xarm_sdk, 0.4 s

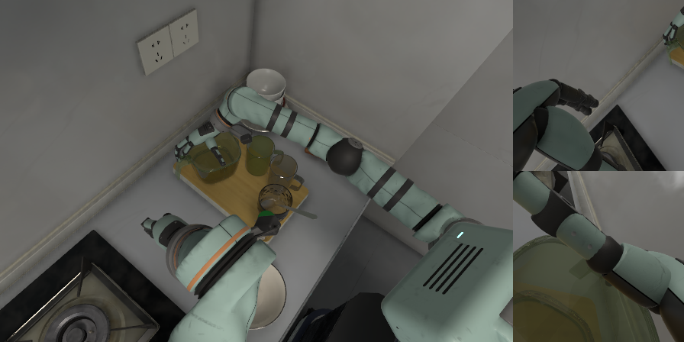R 765 -104 80, 4 19 -98, 56 81 18, 73, tips 103 4 28, 18 89 104, 3 90 105. L 538 149 334, 0 0 -100, -100 0 0, 81, tips 13 10 103, 18 -89 104, 3 -90 105. Camera 395 221 796, 26 -47 -85, -79 -60 9
right.set_servo_cartesian([765.3, -103.9, 80.1, 169.7, -4.5, 145.9])
right.set_gripper_position(774)
right.move_thumb(103.0, 3.5, 28.3)
right.move_index(17.6, 89.4, 104.1)
right.move_middle(3.4, 89.7, 105.3)
left.set_servo_cartesian([538.2, 148.8, 333.7, 179.9, 0.0, -90.0])
left.set_gripper_position(850)
left.move_thumb(12.7, 10.3, 103.3)
left.move_index(17.8, -89.0, 104.3)
left.move_middle(3.4, -89.5, 105.2)

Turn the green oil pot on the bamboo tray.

right.set_servo_cartesian([758.4, -99.4, 79.3, 169.8, -3.7, 150.0])
right.set_gripper_position(772)
right.move_thumb(103.0, 3.5, 28.2)
right.move_index(17.8, 89.0, 104.3)
right.move_middle(3.4, 89.6, 105.3)
left.set_servo_cartesian([538.3, 148.8, 333.7, 179.9, 0.0, -90.0])
